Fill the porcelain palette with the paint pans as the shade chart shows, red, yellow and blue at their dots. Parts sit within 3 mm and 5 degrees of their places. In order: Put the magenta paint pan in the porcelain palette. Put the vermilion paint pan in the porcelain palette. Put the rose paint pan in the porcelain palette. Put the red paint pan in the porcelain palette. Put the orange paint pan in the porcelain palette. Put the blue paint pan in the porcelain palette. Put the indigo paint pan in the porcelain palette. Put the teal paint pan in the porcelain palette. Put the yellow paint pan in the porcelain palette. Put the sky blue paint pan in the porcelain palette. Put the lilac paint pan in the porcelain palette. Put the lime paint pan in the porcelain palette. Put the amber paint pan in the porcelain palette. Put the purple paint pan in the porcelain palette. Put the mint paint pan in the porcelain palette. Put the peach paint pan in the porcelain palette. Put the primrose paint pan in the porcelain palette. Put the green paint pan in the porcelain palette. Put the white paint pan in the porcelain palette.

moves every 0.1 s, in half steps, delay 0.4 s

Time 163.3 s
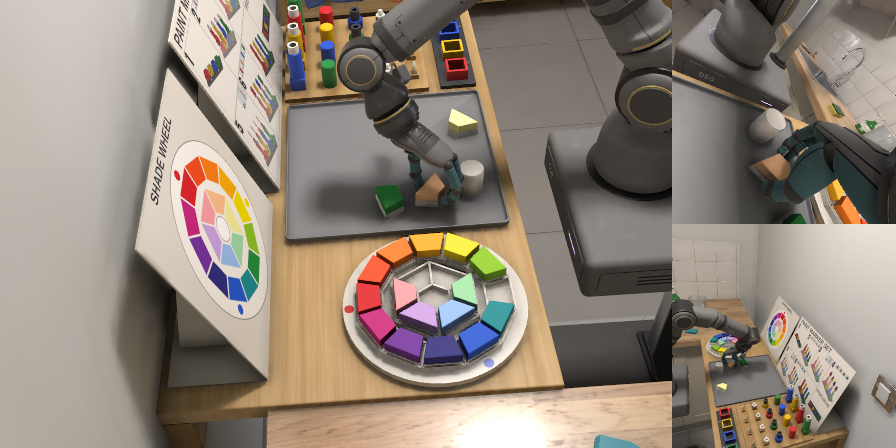C546 R515702459500600500578500438038t513514604i518564605m503565605e560619485

Rt500505500i500495500m500495500
Rt500503500i500498500m500499500
Rt501515496i499491497m500496498
Rt503527490i499484494m500492496
Rt503531487i499481493m500490496
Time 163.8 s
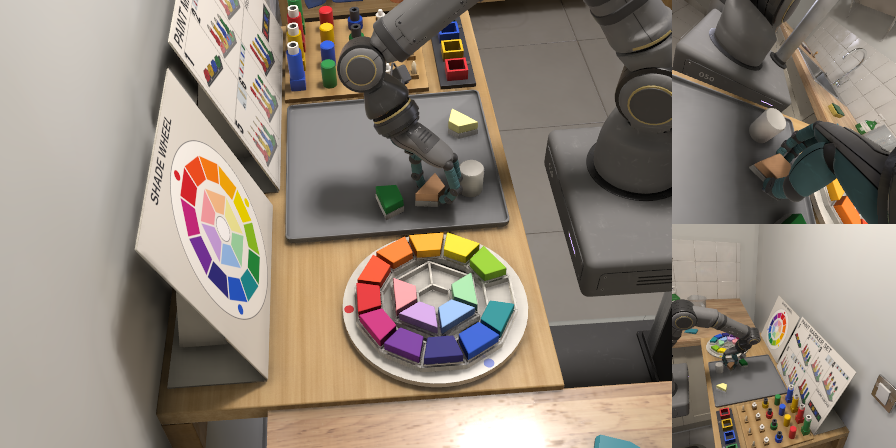C546 R515702459500600500578500438029t513518605i518560605m503560605e560619485

R500484500i500480493
R500456500t503531487i500478492m501488496
R500430500t503529488i500479493m501489497
R499418502t503526490i499482494m500490497
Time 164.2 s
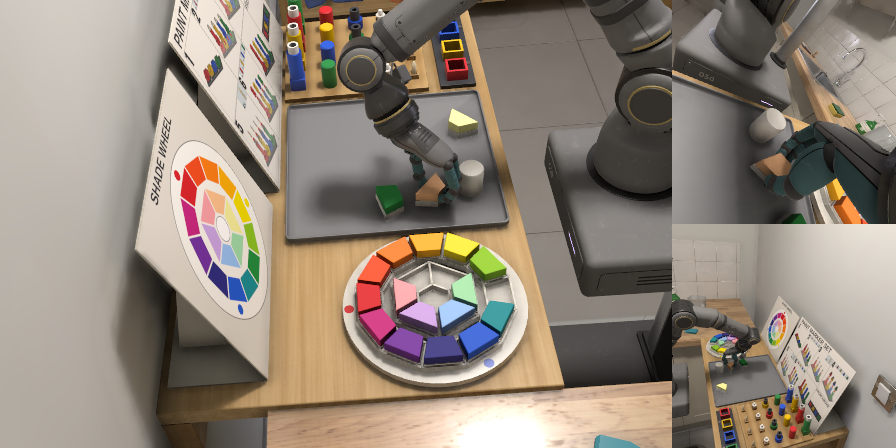C546 R515703459500600500578500438023t513522604i517557605m503558604e560619485

R498430493500502500500t502522492i498485495m500491497
R494454476500506500500t502518495i498488497m500493498
R487478448500514500500t502514496i499490498m500495499
R480490418498522499500t502513497i499492498
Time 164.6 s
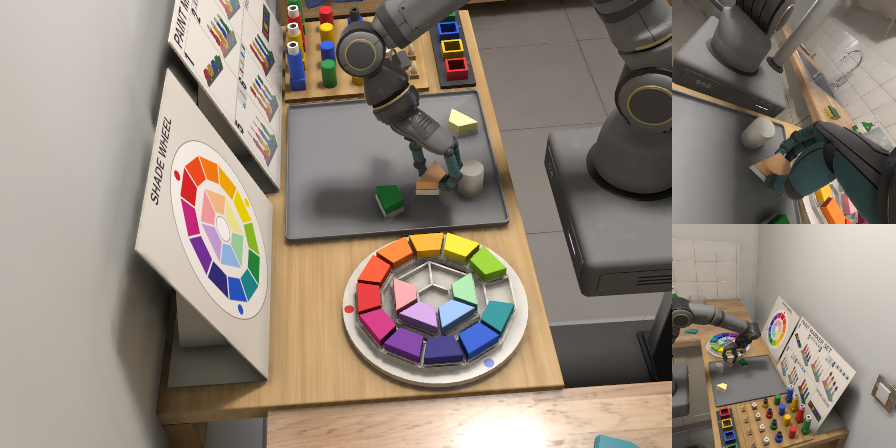C546 R515694459500600500578500438023t512522604i519557605m504558605e563617484

R471496389500528500500t501511497i499493498
R465498365500534500500t501509498m500496499
R465502361500536500500
R468504375498534499500t501514497i500491498m500495499
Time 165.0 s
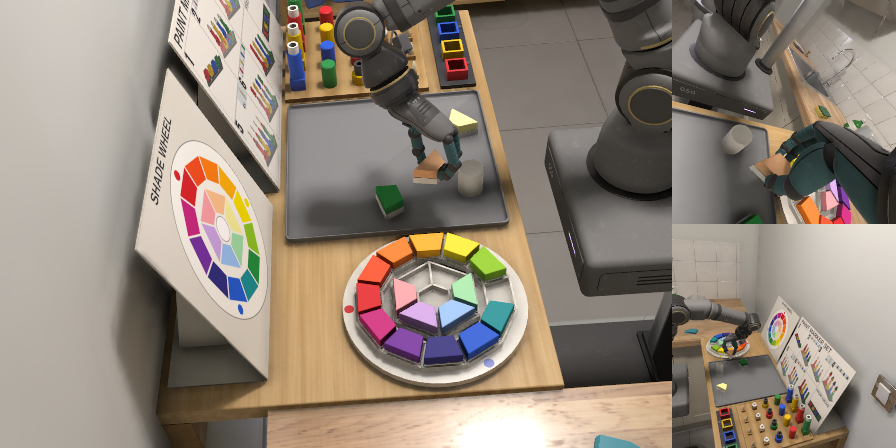C546 R514687453500600500575500434024t513521604i518557605m504558605e566616482

R476508404497526501500t501516495i500490497m500495498
R484512434497518501500t501517495
R491522462499512502500t501516496
R494532483t501517495m500494498
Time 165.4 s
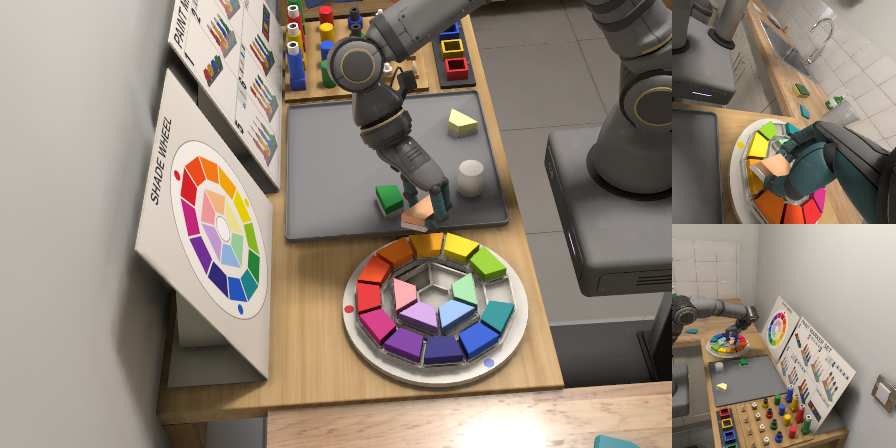C546 R508686430501600501560500420024t513520604i517557605m504558605e560618478

R498534495t501519495i500488497
R499522502t501519494
hold
Rt502518495
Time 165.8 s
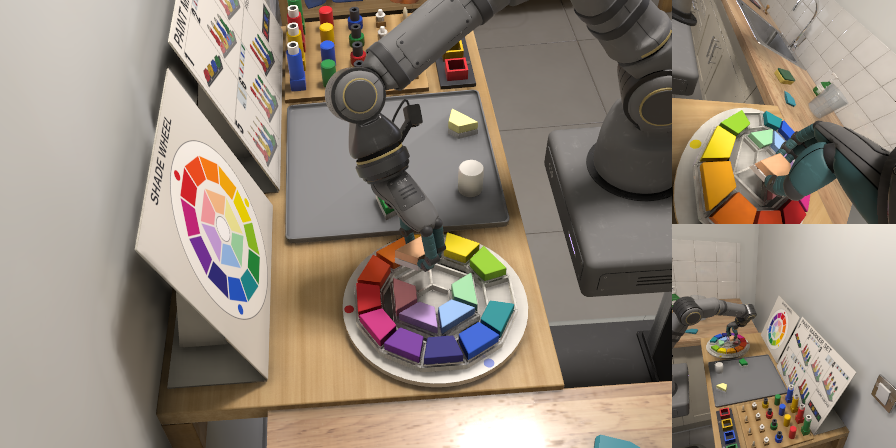C546 R506689418501600500551500414024t513521604i517557605m503558605e556621474

hold
Rt501516495i499490497
R499502502t501515496m500495498
R499510502t501514496i500491497
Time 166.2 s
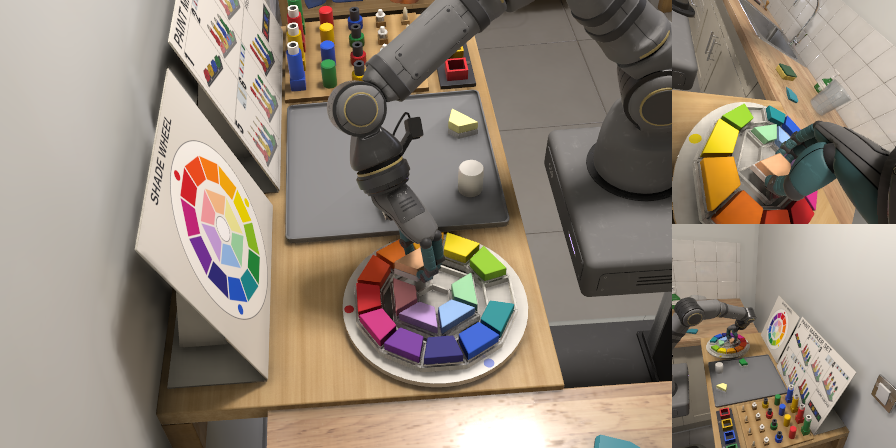C546 R506693418500600500550500414024t513521604i518557605m503558605e555622474

R499518502
R499524502t501515496i500490498
R499524502t502519494i499488497m501494498
R499524502t502521493i499487496m501493497
R499518502t502520494m500493498
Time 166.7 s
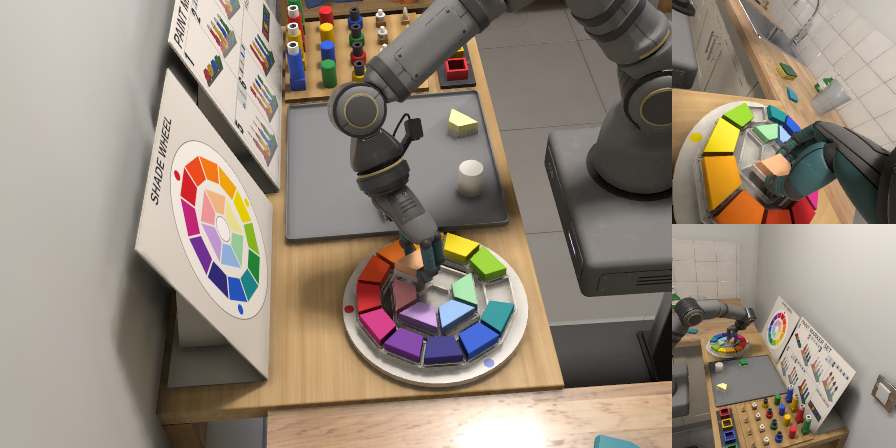C546 R506694418500600500550500414024t513521604i518557605m503558605e555622474

R502516501t502519494
R502510501i500488496
hold
R499500502t501517495i500489497m501494498
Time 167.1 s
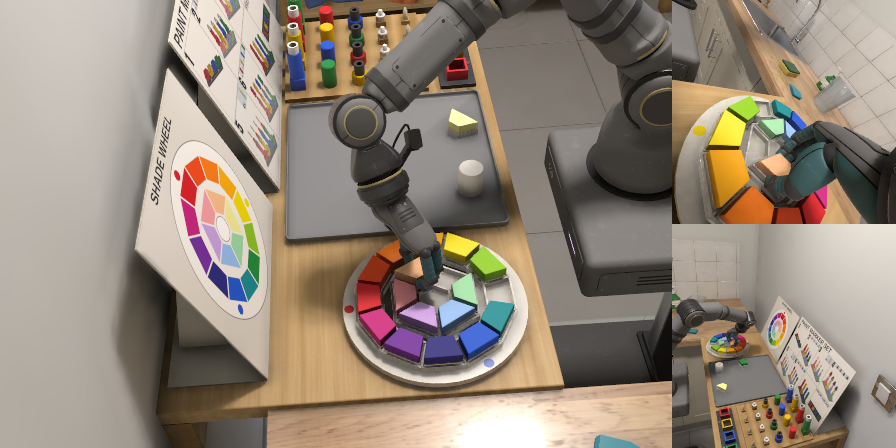C546 R505698418500600500550500414023t513521604i518557605m504558605e553623474

Ri499490497
hold
hold
Rt501509498i500495499m500497499
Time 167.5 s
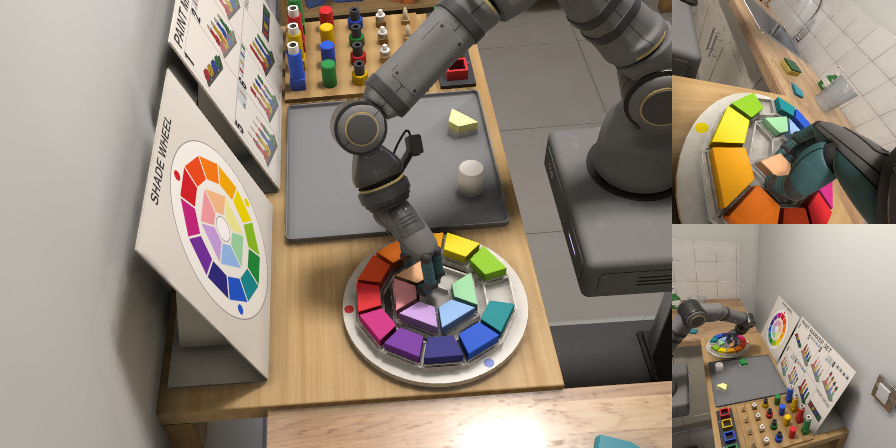C546 R506700418500600500550500414023t513521604i518557605m503557605e553624474

Rt500499500i501500500m499500500
Ri501501500m500501500
Rt500499500i500501500m500502500
Rt500499500i500502500m500502500
Rt500498500i500502500m500503500
Ri500502500m500502500
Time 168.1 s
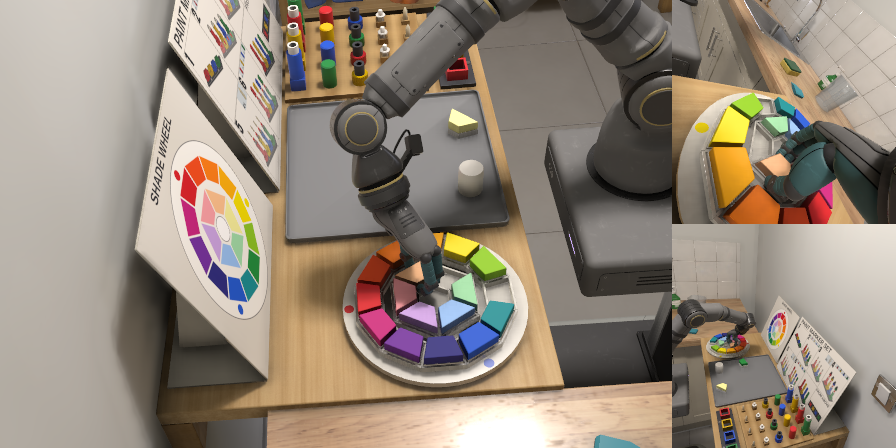C546 R506700418500600500550500414025t513520604i518558605m504558605e552624475

Rt500498500i500501500
hold
R500498500
R500480500
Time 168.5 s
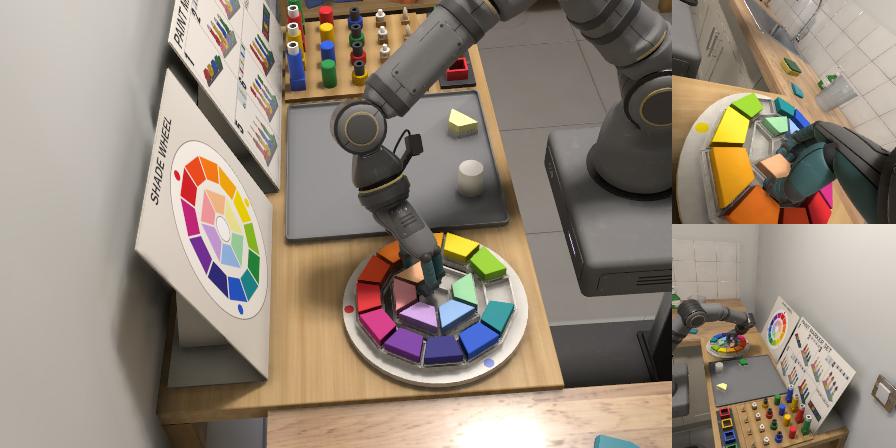C546 R506700418500600500550500414030t512518604i518560605m504561605e552624475

R500450500
R504434508500504500500
R508442524500512500500
R516464549500524500500i500501500
R522478577500538500500
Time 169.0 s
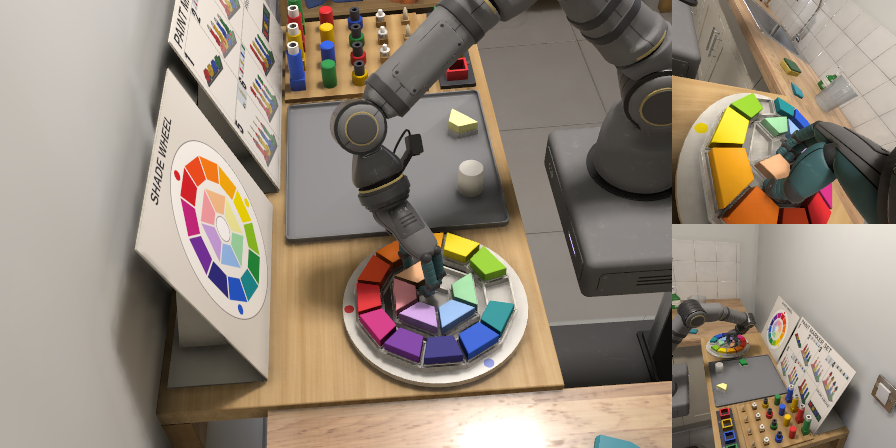C546 R506700418500600500550500414032t512517604i518561605m504562605e553623474

R531484604500552500500
R540488626500564500500
R544494638501570498500t500501500
R545498643501572498500
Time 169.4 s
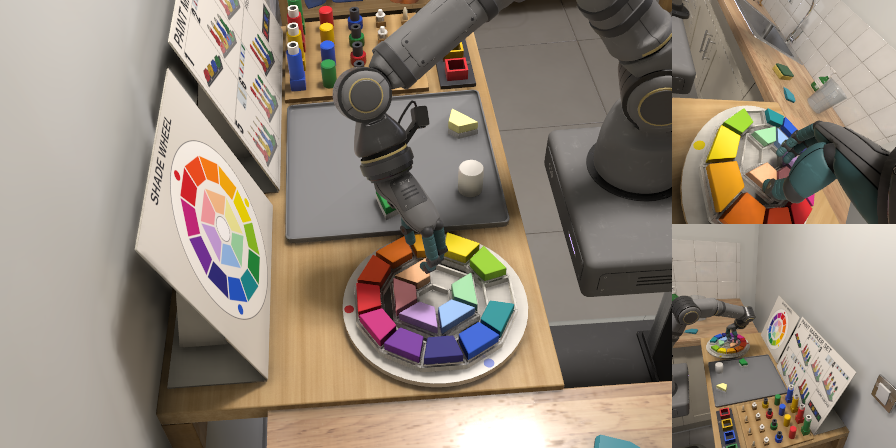C546 R507690421500600500544500410032t512516604i518561605m504562605e559619476

R544500645501572498500
R544500645500572500500
R544500645500572500500
R545502643501572498500
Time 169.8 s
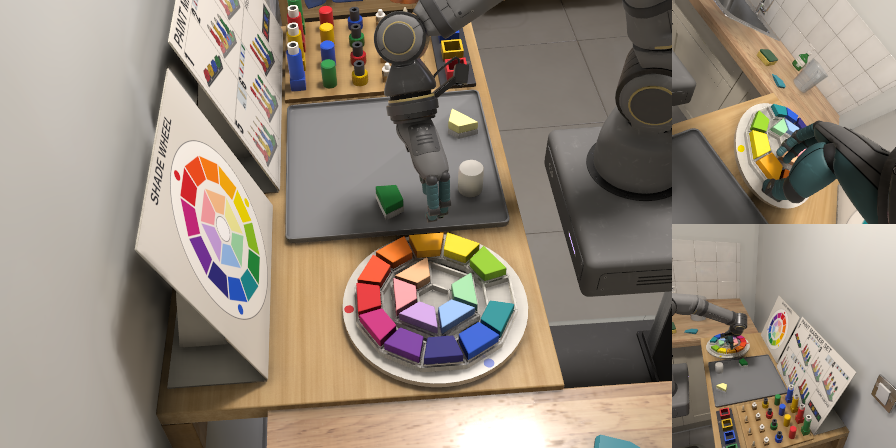C546 R513688442499600500509500400033t512516604i518562605m504562605e579610476

R542504633501568498500
R537510618501558498500
R527514592501546498500
R517522564501532498500
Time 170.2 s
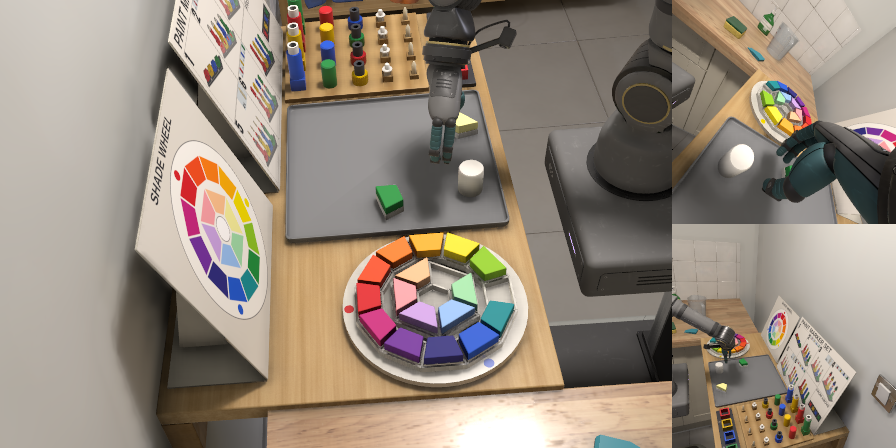C546 R521688468499600500465499406032t512517604i518562605m504562605e594609470

R509528538503518499500
R502536518
R500532506501502498500
R497522501
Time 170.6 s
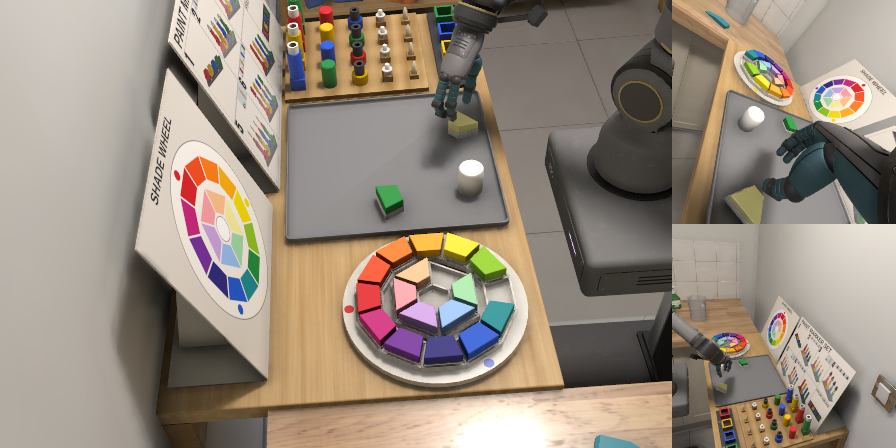C546 R528689489499600499433499426032t512517604i518562605m504562605e598609467

R500508500
hold
hold
hold
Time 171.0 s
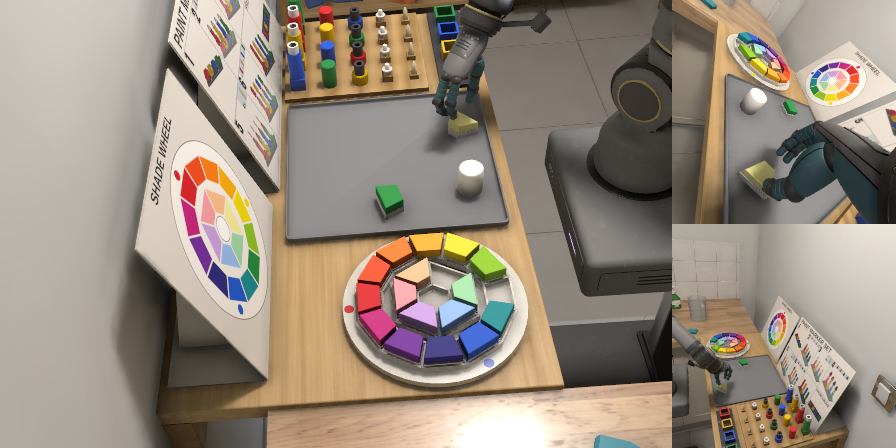C546 R529695494500600500427500432032t512517604i518562605m504562605e597609469

hold
hold
R496500500
hold
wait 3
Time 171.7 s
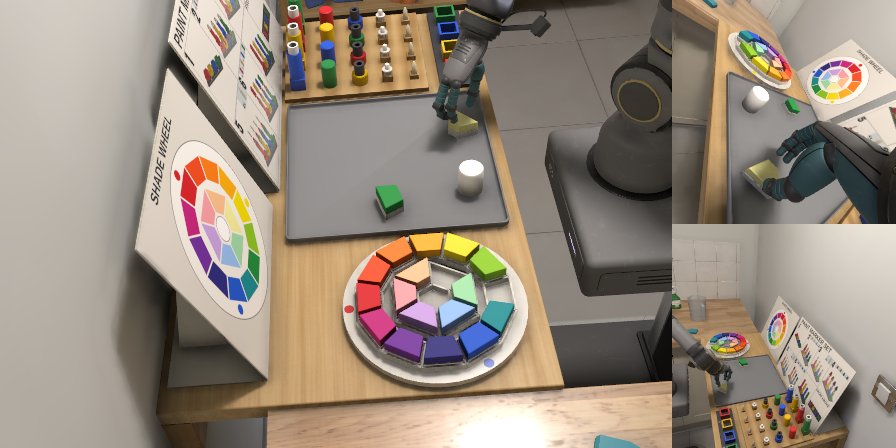C546 R529696494500600500427500432032t512517604i518562605m504562605e596609470

R500500500500498500500t500497500i500503500m500503500
R500504500500496500500
R500518500
R498534499
R498536499
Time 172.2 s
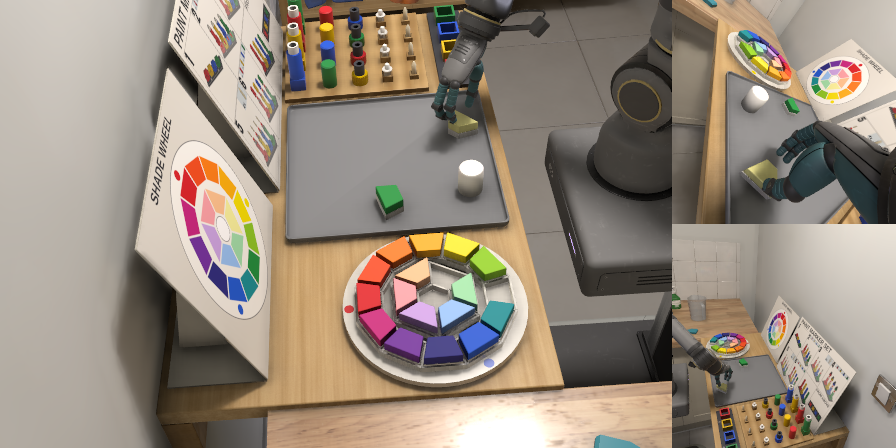C546 R529696494500600500427500432032t512517604i518562605m504562605e596609470

R497528501
R499516502
hold
R500502500
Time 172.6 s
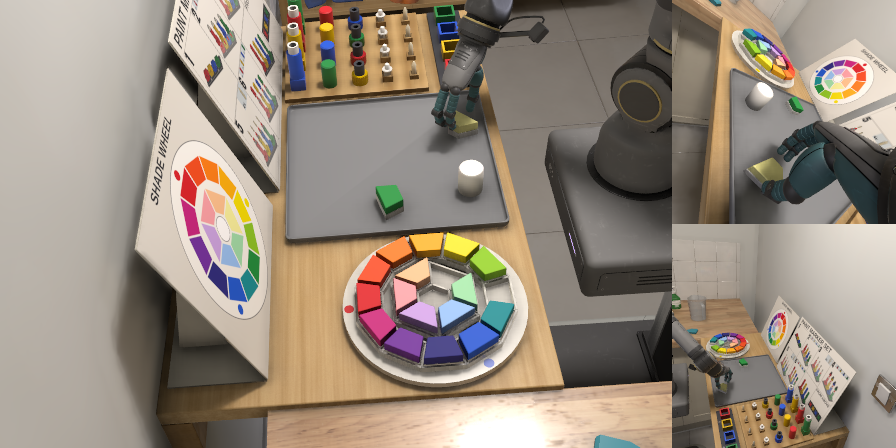C546 R529700494500600500428500431037t512515604i518565605m504565605e595609472

hold
hold
Rt500503500i500497500m500497500
Rt500506500i500495500m500495500
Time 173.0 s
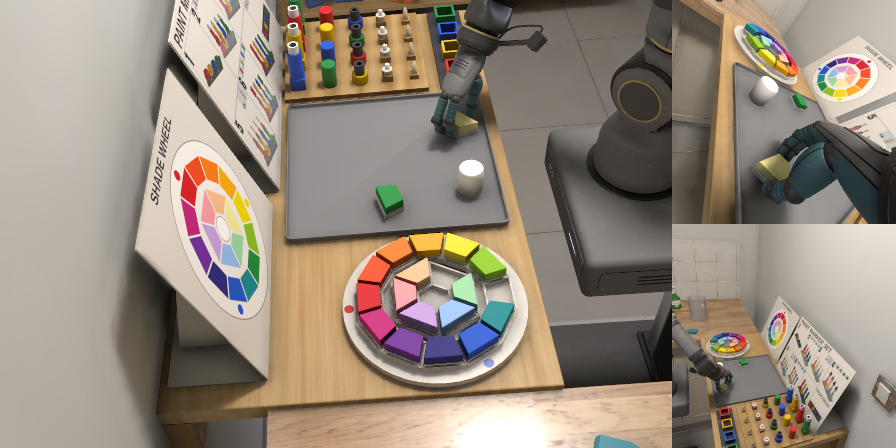C546 R529703494500600500428500431037t512515604i518565605m504565605e593609474

Rm500495500
Rt500505500i500495500m500495500
Rt501500500i499500500m500499500
Rt501512497i499492498m500496498
Rt502525491i499485495m500492497
Rt503533486i499479493m500489496
R497494501t503531487
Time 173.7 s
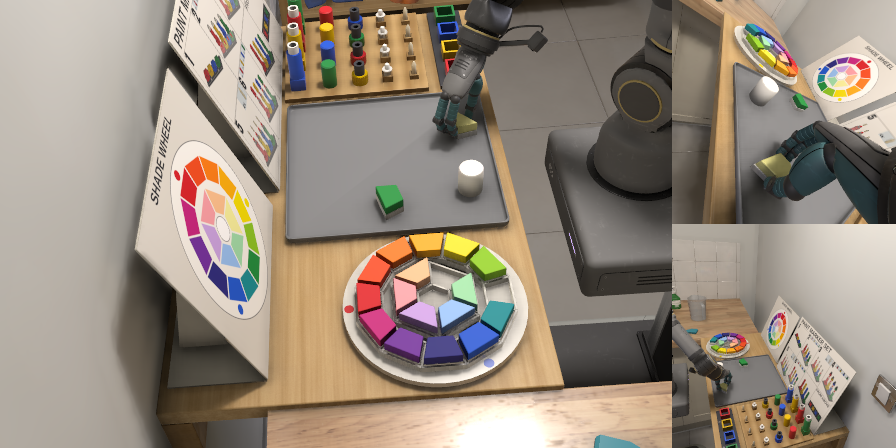C546 R529703494500600500428500431027t512520604i518560605m504560605e593609474

R497468501i500478493m500488496
R498438499
R497428486500498500500t503527489i500481494m501490497
R493436467500496500500t502523492i500485495m501492498
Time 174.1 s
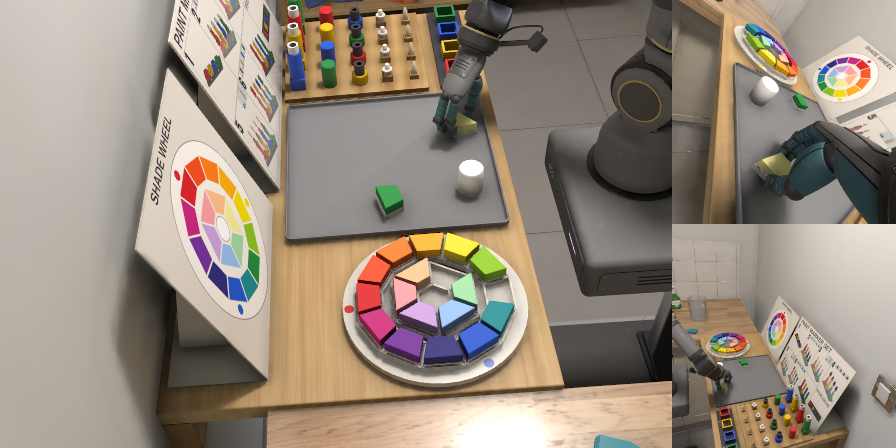C546 R529703494500600500428500431023t513523604i517558605m503558605e593609474

R487454437500494500500t502519494i500488496m500494498
R480466411500490500500t501516495i500490497
R477478385500488500500t501513496i499491497m500495498
R473486368498486499500t501512497i499492498
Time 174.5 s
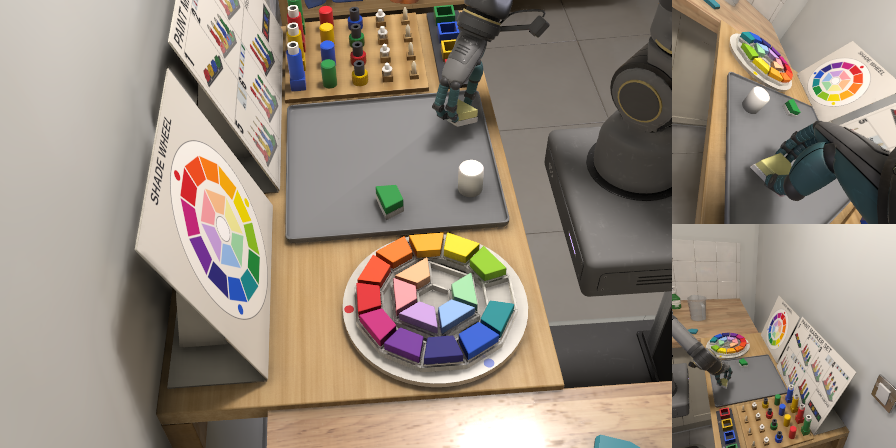C546 R529694493500600500428500431023t513522604i517557605m503558605e597609469

R471492361498484499500i500492498e519506484
R470496358498484499500t501518495i500489497m500494498e507502492
R470500358499484502500t502523492i500486496m500493498e496498499
R471500356499484502500t502524491i500485495m500492497e484494509
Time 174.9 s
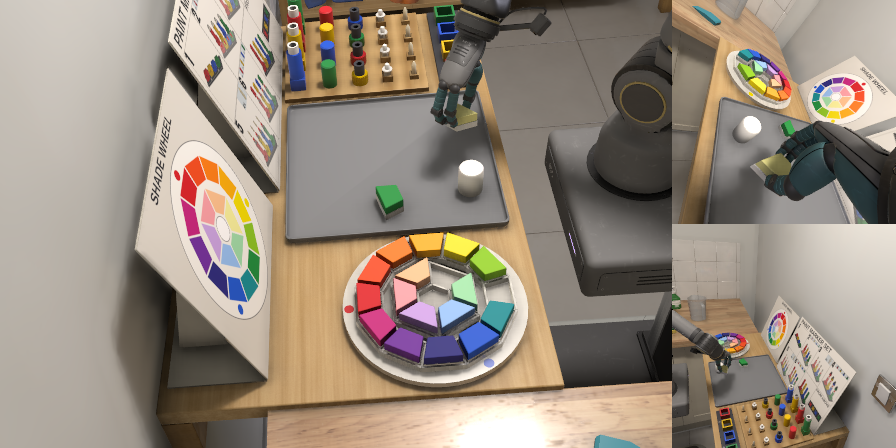C546 R526687479500600501432501427024t512522604i518558605m503558605e603610463

R471502356497484501500t502525491i499484495m500491497e468492516
R469502360497484501500
R473504374497486501500
R477506395497488501500t503522493i500485496
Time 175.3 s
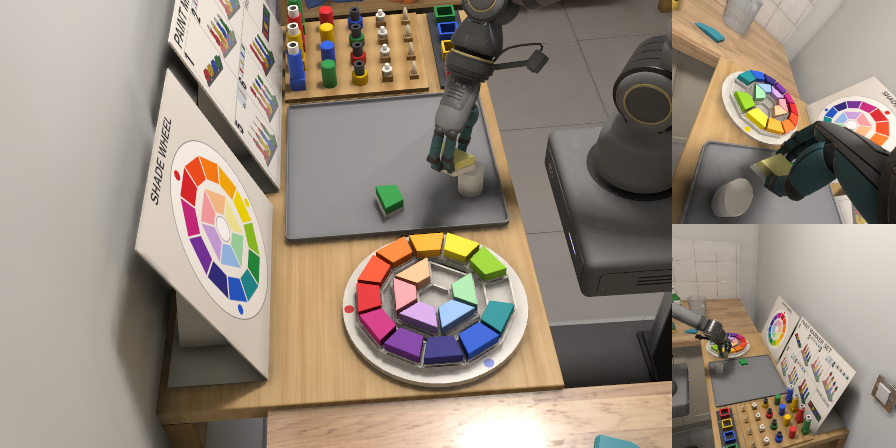C546 R521686453501600501439501421023t512522604i518558605m503558605e606611461

R483510425t502520494i500486497m501492498
R488514453497496501500t502519494i500487497m501493498
R491526478t502517495i500489497m501494498
R496536492500498500500t501514496i500491497m500495498
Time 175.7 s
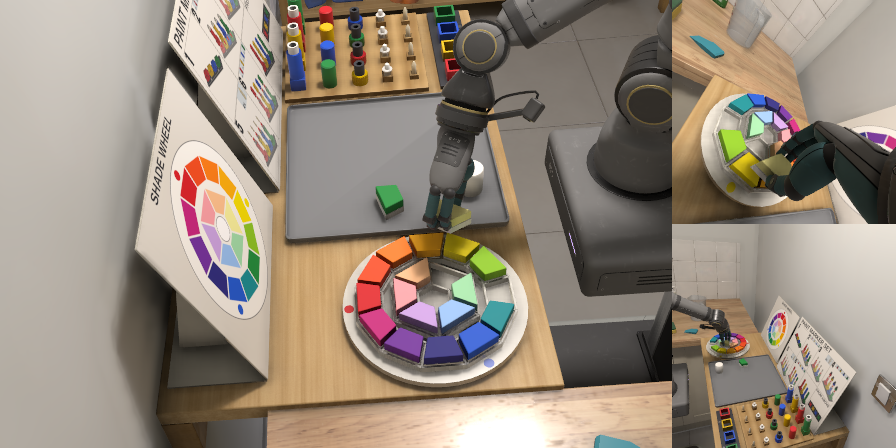C546 R517687428500600501447501415023t512522604i517558605m503558605e599609464

R498530499t501512497i500493498m500495499
Rt501511498m500496499
Rt501514497i500491498m500495499
Rt502517495i500490497m500494498
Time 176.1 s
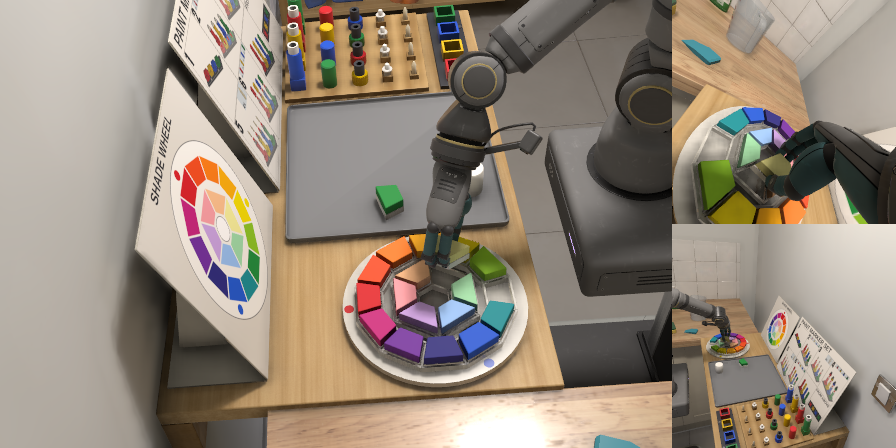C546 R515689417500600500450500413023t512522604i518557605m504558605e591609468

hold
R499500502t502515496i499491498
R499506502
R500514504t502516496i499490498
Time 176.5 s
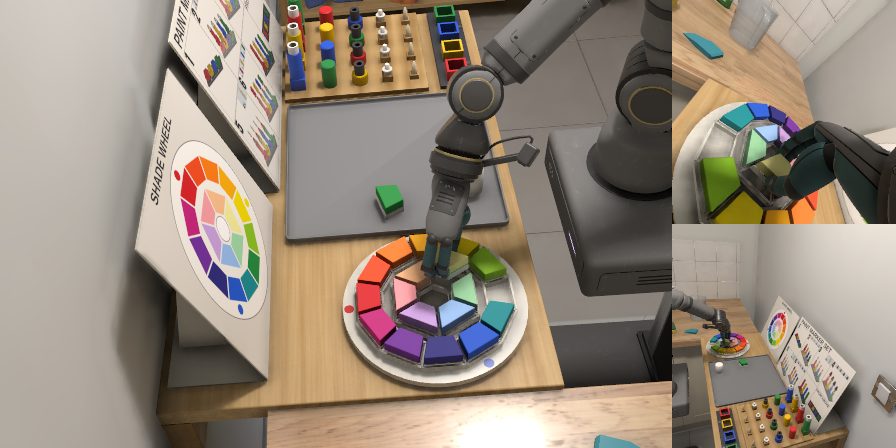C546 R515693417500600500451500413024t512521604i518558605m504558605e588609469

R500520504
R500522504
R499522502t501514496i500491497
R500522500t501513496m500495498
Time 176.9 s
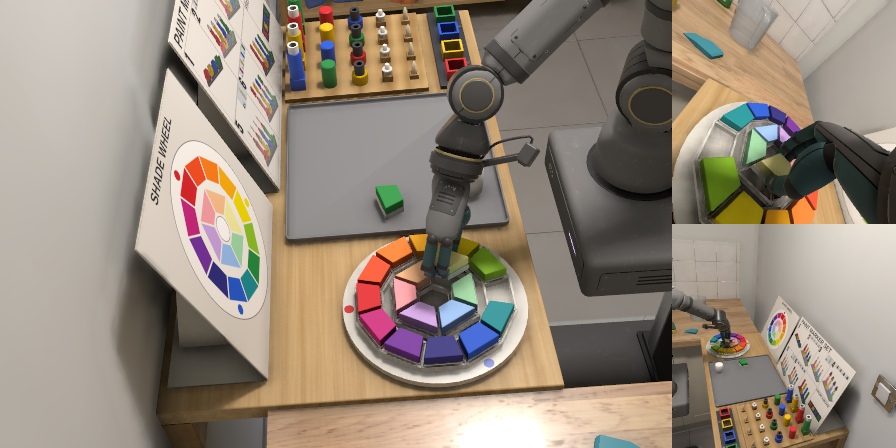C546 R515694417500600500451500413024t512522604i518558605m503558605e587609469

R498518499t501512497i500492498
R499514502t501514496
Rt502519494i499489497m500494498
Rt502520494i499488497m500493498
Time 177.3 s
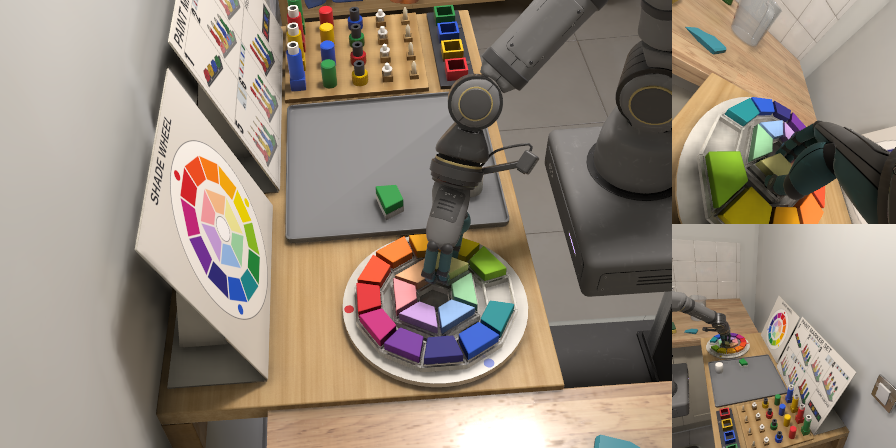C546 R515697418500600500451500413024t513522604i518558606m503558605e585609470

hold
Ri500487496
hold
Rt501514496i500491497m500495498
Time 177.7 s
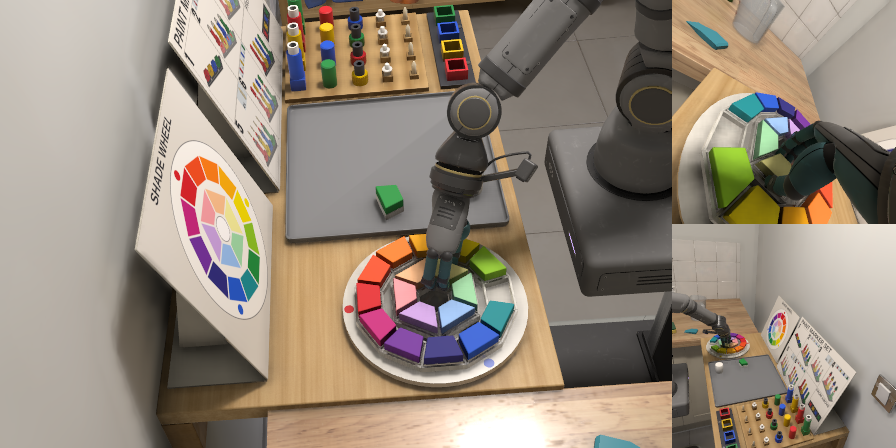C546 R515700417500600500451500413024t512521604i518558605m503558605e583609471

Rt500505499i500497499m500498499
Rt500499500i500501500m500501500
Rt500499500i500501500m500501500
Rt500499500i499502500m500502500
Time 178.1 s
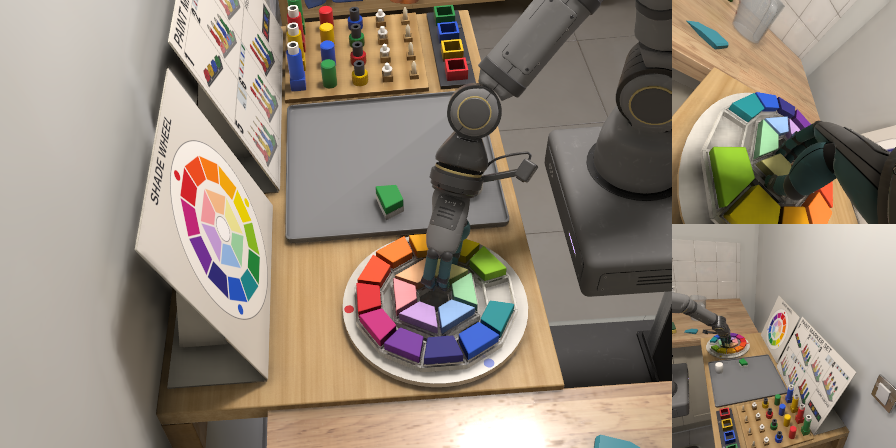C546 R515700418500600500451500413023t513521604i518557605m503558605e583609471

Rt500498500i499503500m500503500
hold
hold
Ri501500500
R498498499
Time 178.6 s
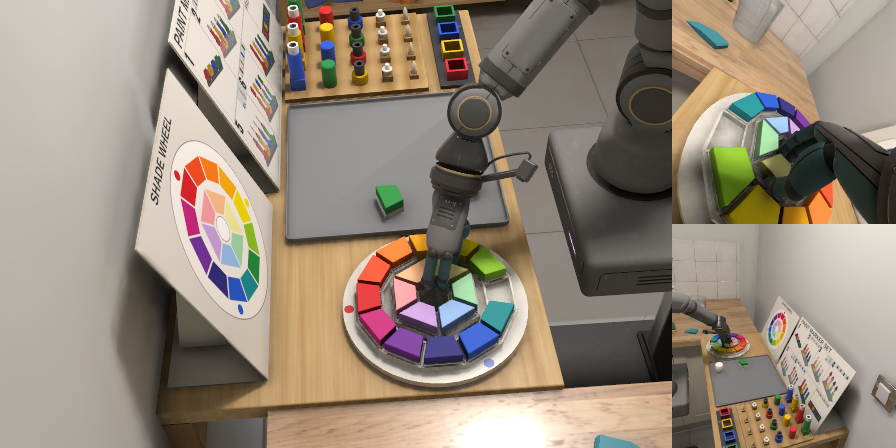C546 R515700418500600500451500413027t512519604i518559605m503559605e583609471

R496492499
R498466499
R497440503500502500500
R494436517500510500500
R487454536500520500500
R473472565498536499500
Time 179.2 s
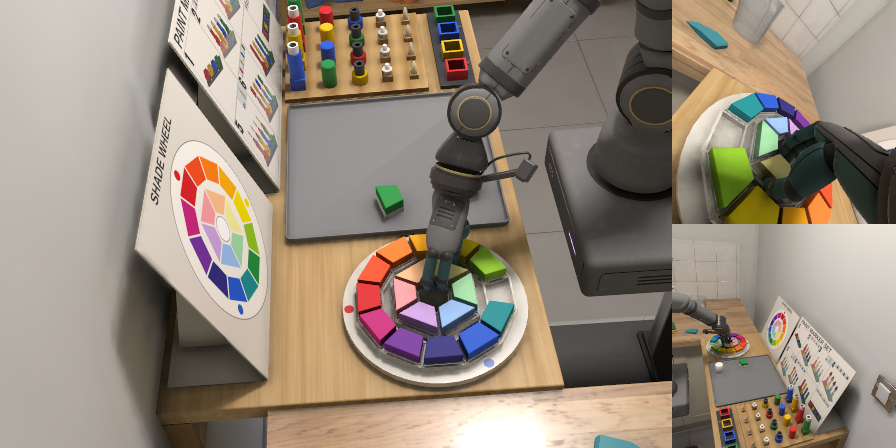C546 R515700417500600500451500413031t512518604i518562605m503562605e583609471

R461482592500552500500
R451490618500568500500
R447496634500578500500
R450504627500574500500e503502486
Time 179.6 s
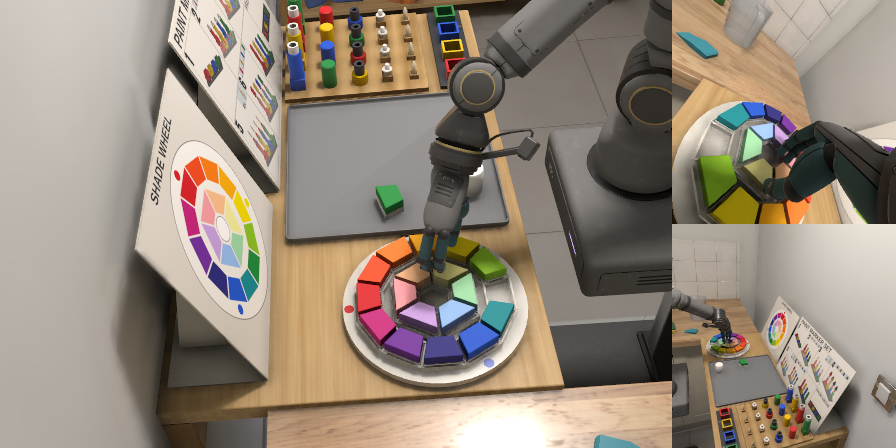C546 R514691420500600500446500416032t512518604i518562605m503562605e591609468

R457510610500564500500
R469518578502546501500
R478524552502530501500
R489532528
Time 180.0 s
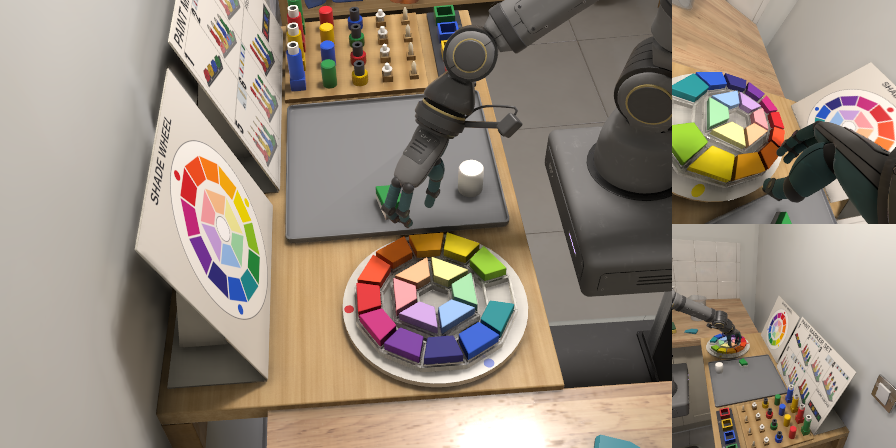C546 R506688438500600500419500442032t512518604i518562605m503562605e596609466

R496536511500506500500
R499528504
hold
hold
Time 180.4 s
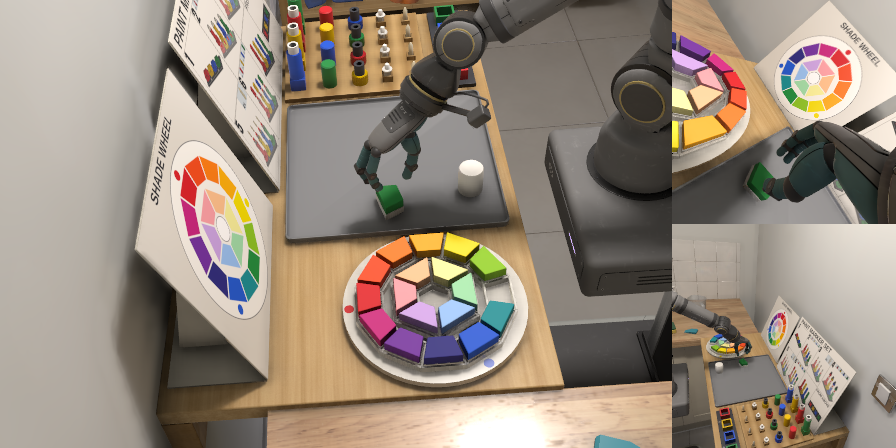C546 R500691454500600500404500471032t512518604i518562605m503562605e593609465

hold
Rt500497500i500503500m500502500
R499502502500502500500t500496500i500504500m500503500
R499516502i500503500
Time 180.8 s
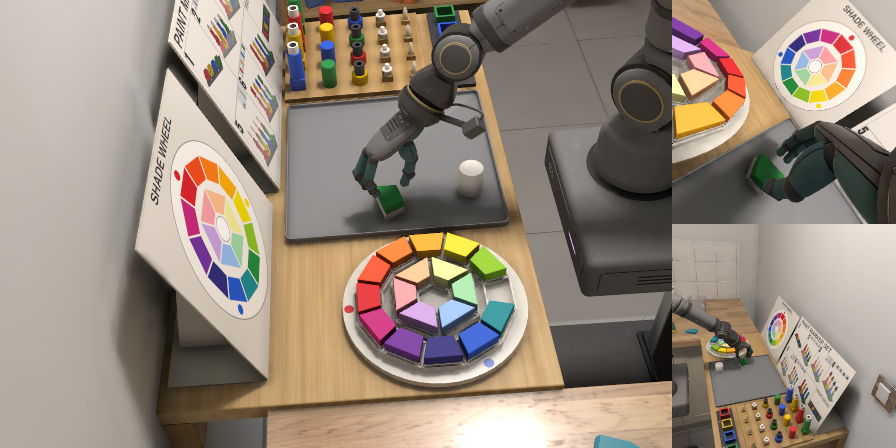C546 R499696455500600500404500473032t512518604i518562605m503562605e590609468

R500532500
R500536500
R498528499
R497516501
hold
